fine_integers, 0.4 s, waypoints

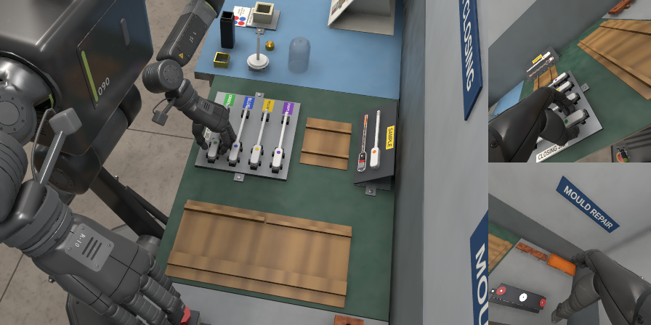R 310 -383 494, 0 0 -100, 100 0 0, 96, tips 15 -12 123, 21 106 124, 4 106 125, -13 107 122, -28 104 102. L 155 184 28, 4 -4 -100, -98 -18 -3, 28, tips 15 -26 125, 24 -69 125, 7 -68 125, -9 -41 62, -22 -40 57. Base. Camera 532 -590 1102, -22 56 -80, 93 36 0
31015,-38306,49410,-22195,-22198,-30,9600,1495,-1203,12306,2111,10564,12424,395,10632,12533,-1255,10668,12163,-2815,10435,10223,15538,18392,2809,24028,-20131,942,2789,1459,-2554,12456,2361,-6893,12542,684,-6792,12536,-948,-4091,6208,-2168,-3979,5708,0,0,0

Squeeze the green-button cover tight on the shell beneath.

30987,-38307,49422,-22211,-22209,-14,9600,1492,-1201,12307,2112,10562,12425,393,10631,12533,-1256,10666,12164,-2816,10434,10224,15827,18429,4331,24026,-20128,942,2749,1473,-2540,12455,2354,-6893,12540,680,-6762,12532,-1046,-4085,6475,-2163,-3978,5831,-68,31,3
